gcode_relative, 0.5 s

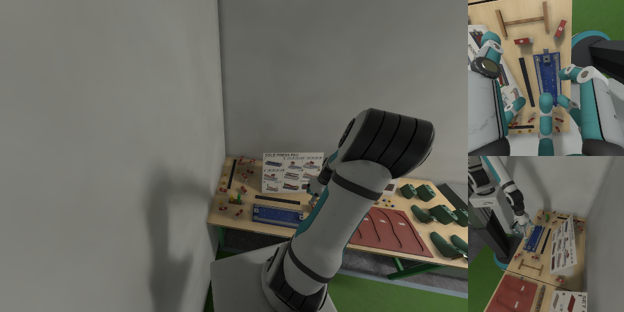R 358 -333 1073, 3 -1 -100, -11 99 -1, 88, tips 0 -107 138, 45 -15 147, 17 24 147, 11 -15 112, -45 -15 147. Base. Camera 21 166 1792, 70 -16 -69, -23 -97 0

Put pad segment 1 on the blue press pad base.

G91 G1 X110.4 Y76.9 Z0.6 A-2.2 B-3.0 C13.1 S89.4
M100 (ring) -0.5 -0.9 -6.6
